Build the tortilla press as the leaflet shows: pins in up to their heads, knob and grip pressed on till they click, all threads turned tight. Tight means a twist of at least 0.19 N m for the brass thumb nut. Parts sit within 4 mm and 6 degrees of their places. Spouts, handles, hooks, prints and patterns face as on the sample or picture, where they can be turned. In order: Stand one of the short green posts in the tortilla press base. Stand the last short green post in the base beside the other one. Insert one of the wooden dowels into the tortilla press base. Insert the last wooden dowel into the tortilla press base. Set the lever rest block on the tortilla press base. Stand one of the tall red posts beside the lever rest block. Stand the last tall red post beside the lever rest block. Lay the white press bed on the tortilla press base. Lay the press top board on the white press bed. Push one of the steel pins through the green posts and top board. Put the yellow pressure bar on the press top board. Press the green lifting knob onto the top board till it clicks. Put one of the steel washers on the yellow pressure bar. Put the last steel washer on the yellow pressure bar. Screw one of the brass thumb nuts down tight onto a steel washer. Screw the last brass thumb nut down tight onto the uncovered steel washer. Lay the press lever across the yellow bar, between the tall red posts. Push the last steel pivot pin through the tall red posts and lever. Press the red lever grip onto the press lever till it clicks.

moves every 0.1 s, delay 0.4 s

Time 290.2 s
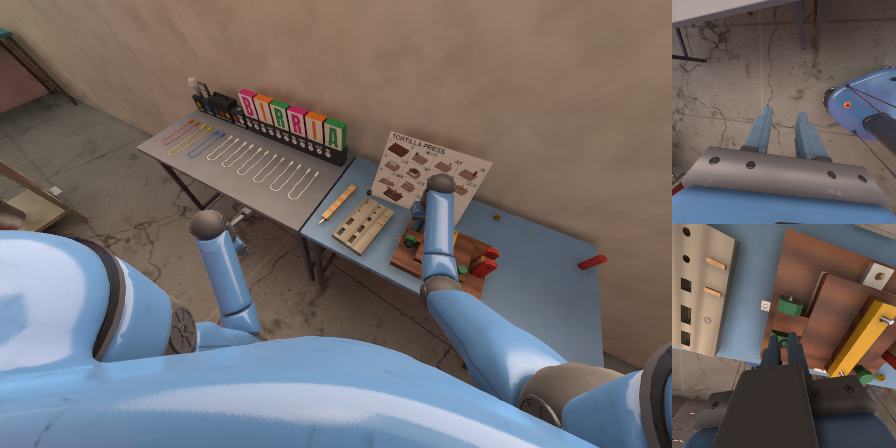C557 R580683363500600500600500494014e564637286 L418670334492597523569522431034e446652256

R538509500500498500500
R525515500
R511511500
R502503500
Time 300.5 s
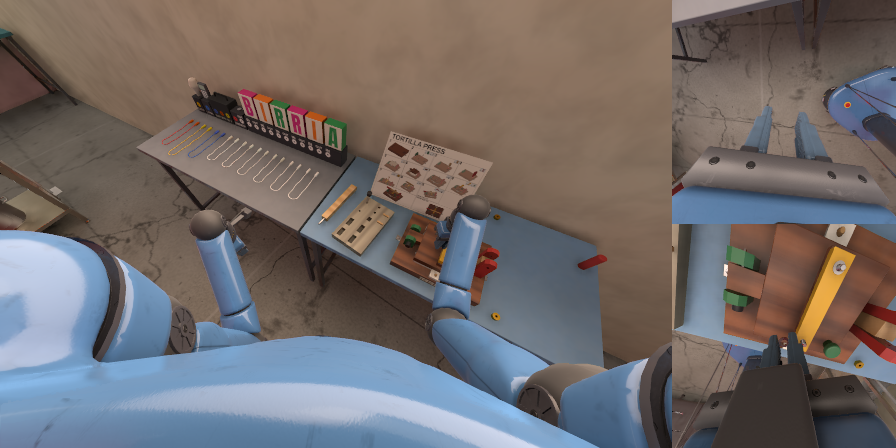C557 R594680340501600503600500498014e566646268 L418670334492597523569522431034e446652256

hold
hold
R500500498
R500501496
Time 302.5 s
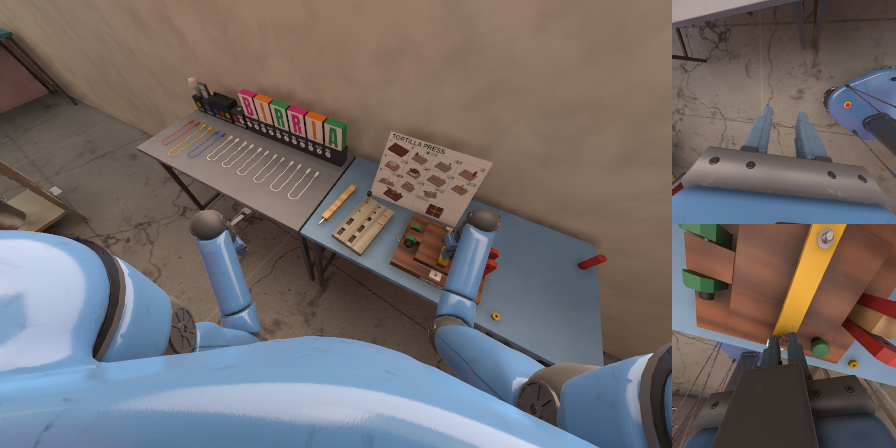C557 R599687334500600500600500500014e567647264 L418670334492597523569522431034e446652256

R500500500
hold
R500500500
hold
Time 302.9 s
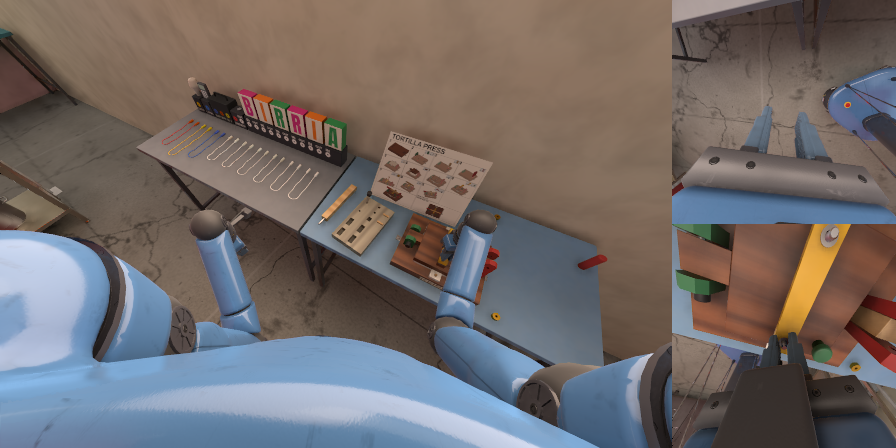C557 R599689334500600500600500500014e567647263 L418670334492597523569522431034e446652256

hold
hold
R500500500500500500510
R500500500500500500508
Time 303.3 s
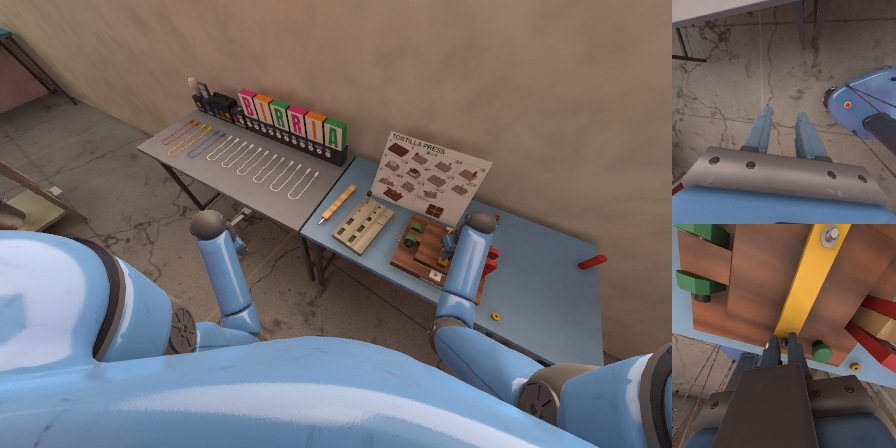C557 R599689334500600500600500500014e566647263 L418670334492597523569522431034e446652255

hold
hold
R500498500
R500488500
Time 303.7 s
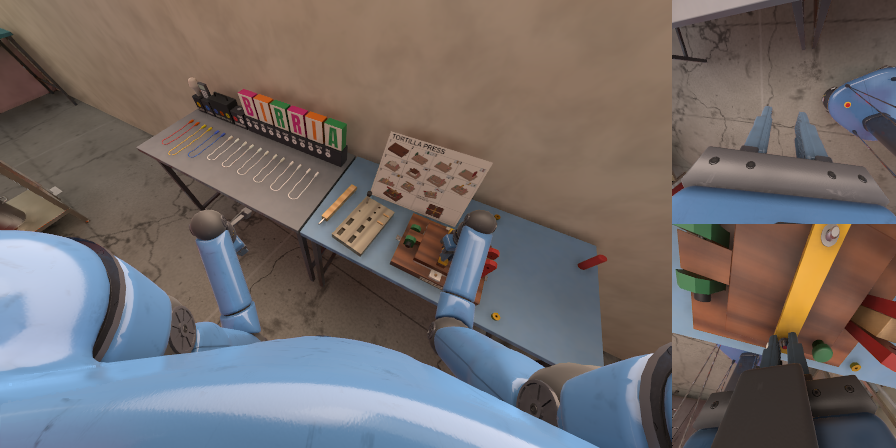C557 R599689334500600500600500500014e567647263 L418670334492597523569522431034e446652256

R502477499500500499517
R511474490504501497500
R522479479507502496500
R529493469504502498500
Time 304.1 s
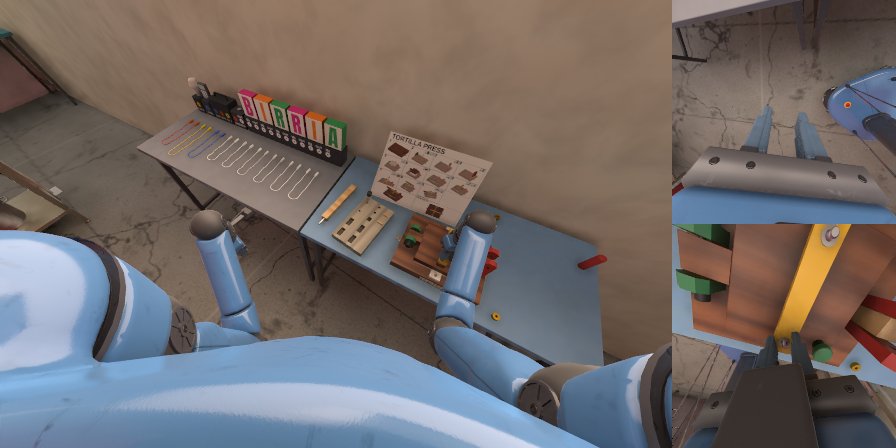C557 R599689334500600500600500500022e566647263 L418670334492597523569522431034e446652256

R533505463499502500500
R534513462496502502500
R533516464496503502500
R532519464496503502500
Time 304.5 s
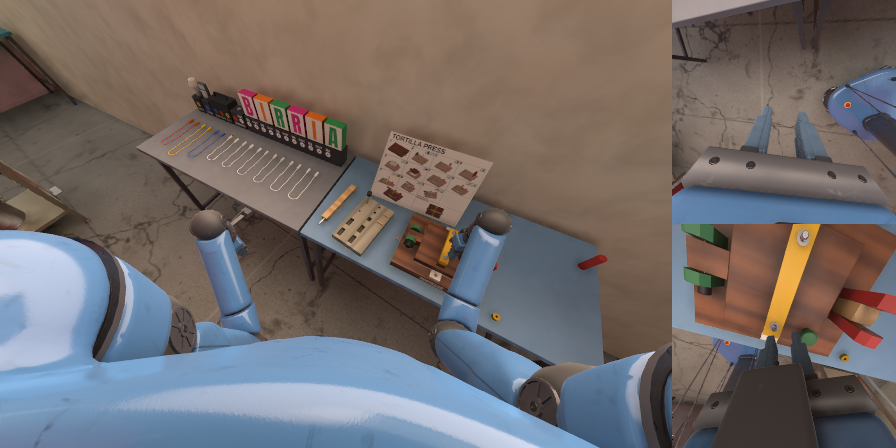C557 R604679329504600506600497498025e567648259 L418670334492597523569522431034e447652255

R532520464497502502500
R532521465499502500500
R531523466499502499500
R529527468499502500500
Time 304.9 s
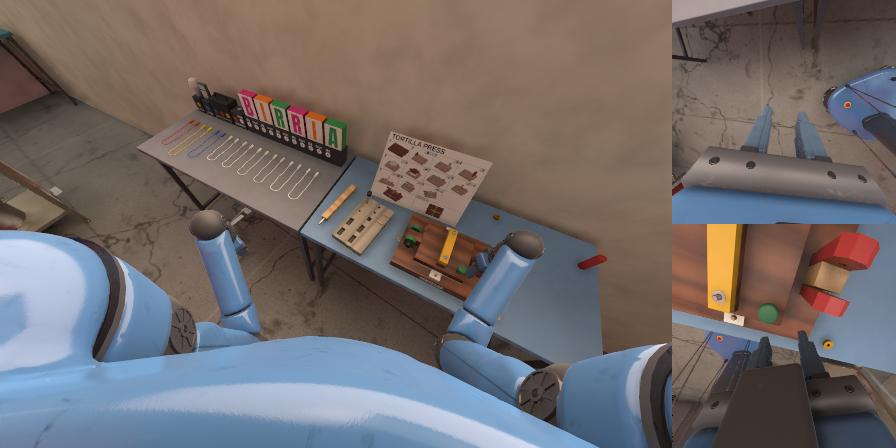C557 R619684314502600503600498495039e569649254 L418670334492597523569522431034e446652256

R527529471500502500500
R520530480500502499500
R512527489500502499500
R505516495
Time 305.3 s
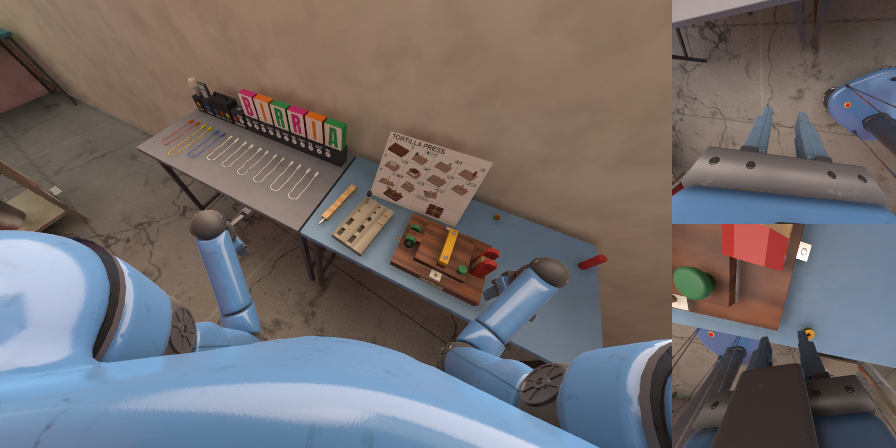C557 R633694298500600500600500492039e571650249 L418670334492597523569522431034e446652256

hold
hold
hold
R500512500
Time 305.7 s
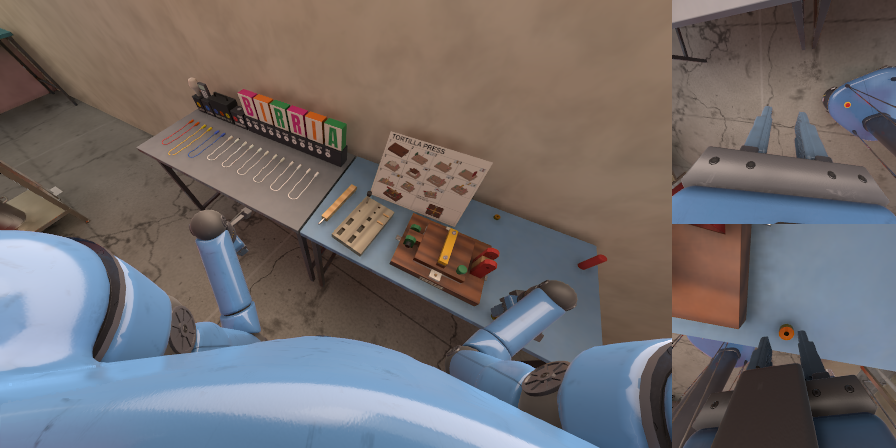C557 R642707288499600500599501489039e573649247 L418670334492597523569522431034e446652256

R500523500
R500521500
R501514501
R500507500
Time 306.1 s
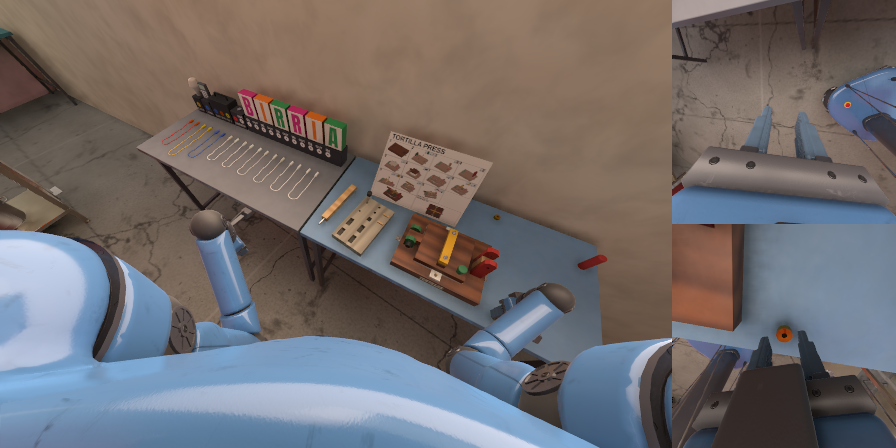C557 R642708288500600500599500488039e573649247 L418670334492597523569522431034e446652256

hold
R499501500500500500461
hold
hold
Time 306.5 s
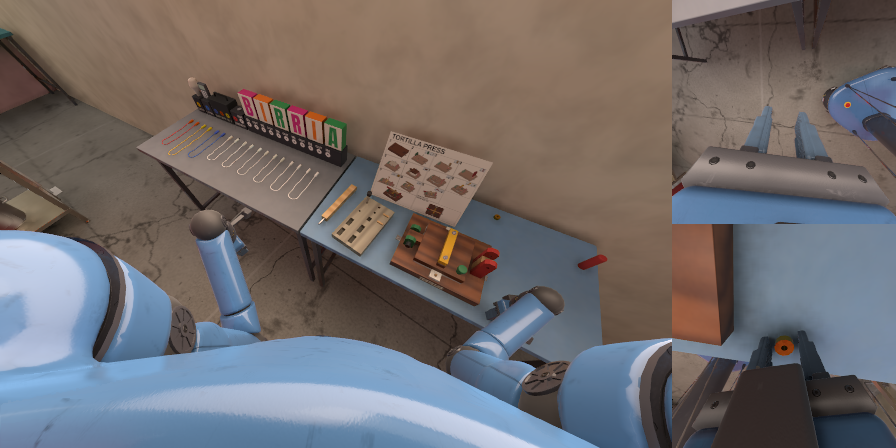C557 R642716288500600500599500488039e574649248 L418670334492597523569522431034e446652256

hold
hold
hold
hold
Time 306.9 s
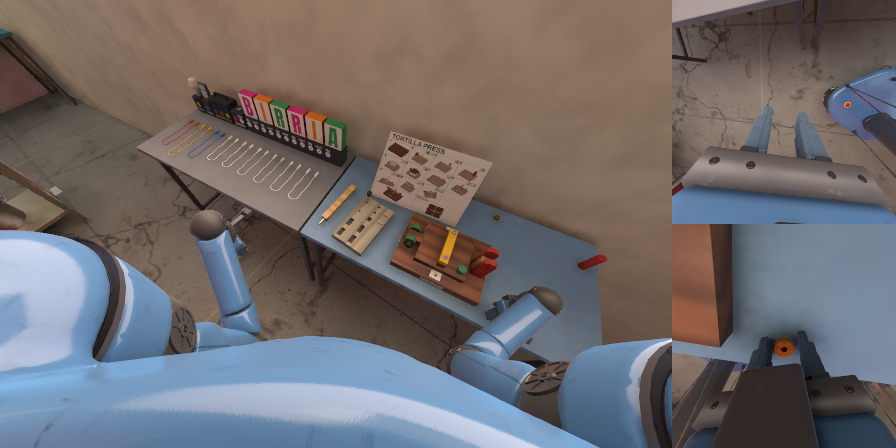C557 R643716288500600500599500488039e574649248 L418670334492597523569522431034e446652256

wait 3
R500497499
R499490500
R494475506500499500500
R487463512
R479461519500499500500
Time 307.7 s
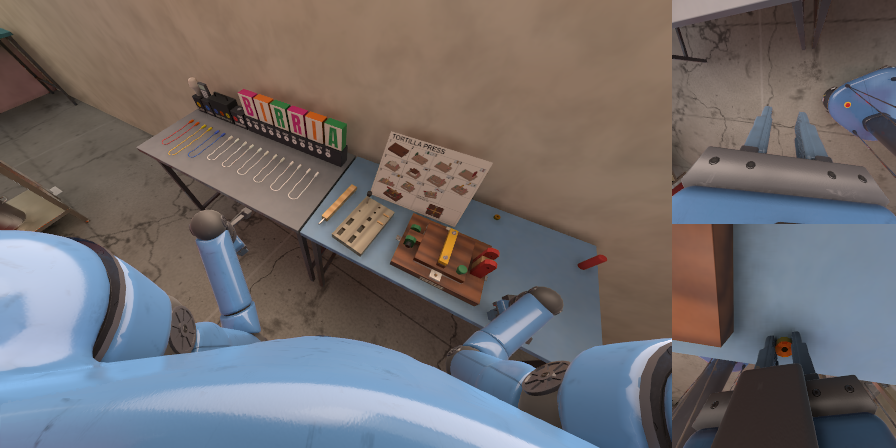C557 R642716288500600500599500488023e574649248 L418670334492597523569522431034e446652256

R473465526500498500500
R471471532
R472475536500498501500
R473478539500498501500
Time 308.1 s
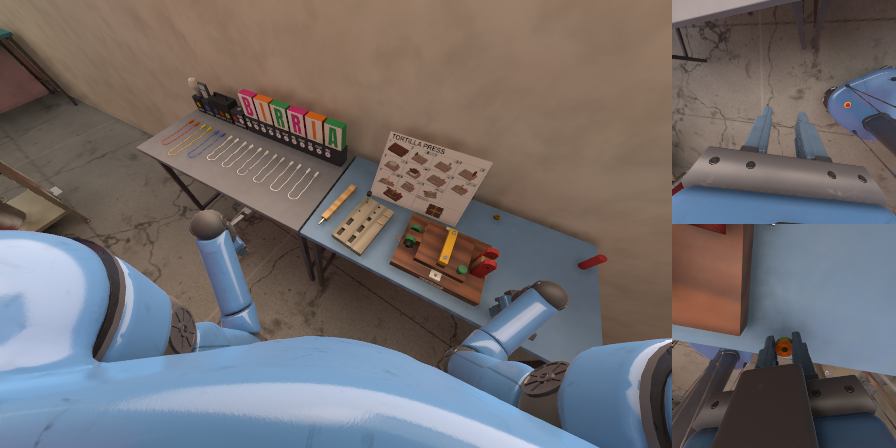C557 R639706291500600500599500489023e571650247 L418670334492597523569522431034e446652256

R475480541500498501500
R477482543
R480484545500498500500
R483486547
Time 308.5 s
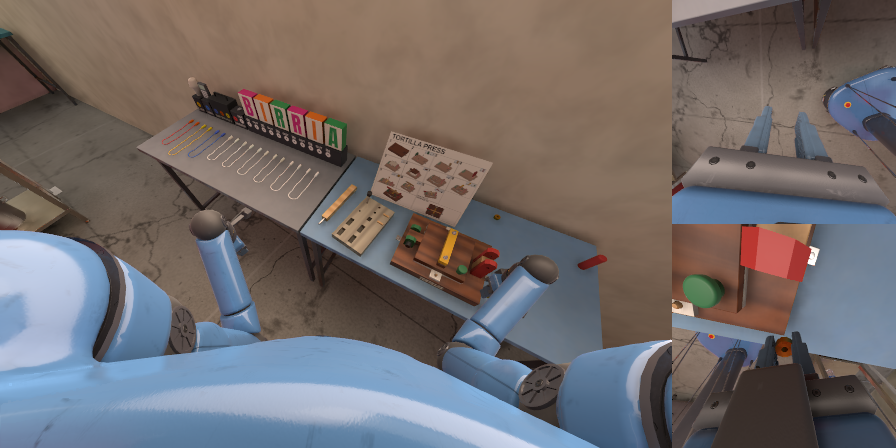C557 R627693304501600500600499492023e570650250 L418670334492597523569522431034e447652256

R487487549501498500500
R492490550
R495492551501498500500
R499495551
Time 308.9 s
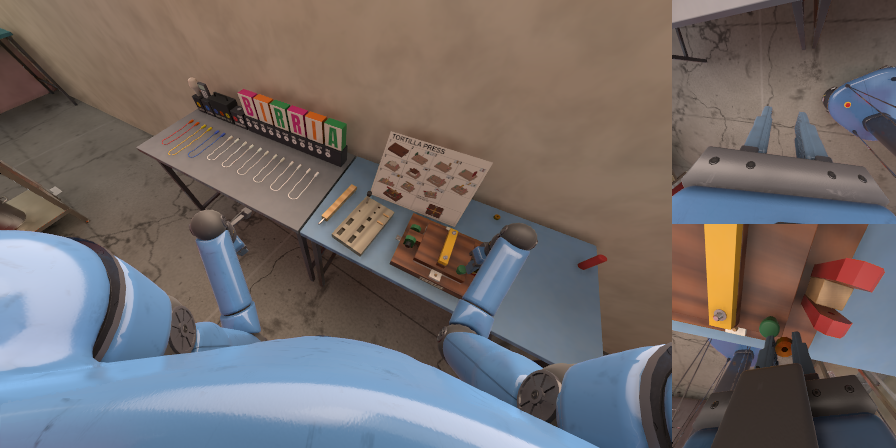C557 R617685323501600499600499495023e572647261 L418670334492597523569522431034e446652256

R503500549500498500500
R505509538
R505514525501499500500
R503510512
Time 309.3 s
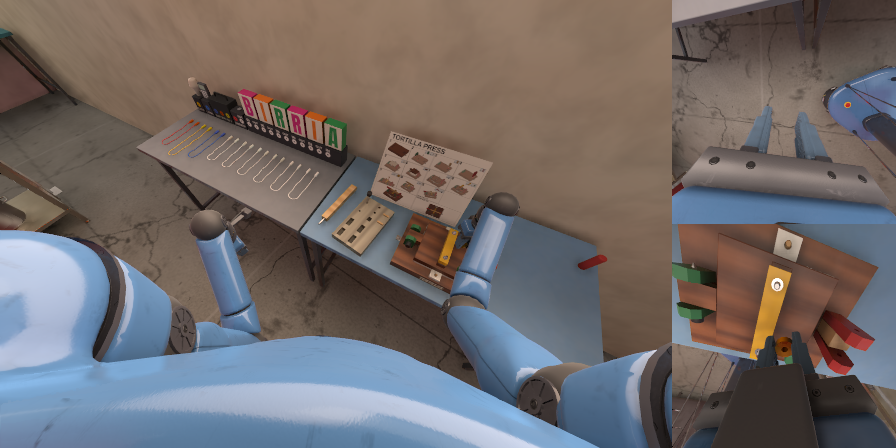C557 R612680345501600500600499498023e576640277 L418670334492597523569522431034e446652256

hold
R501500499
hold
R500500499
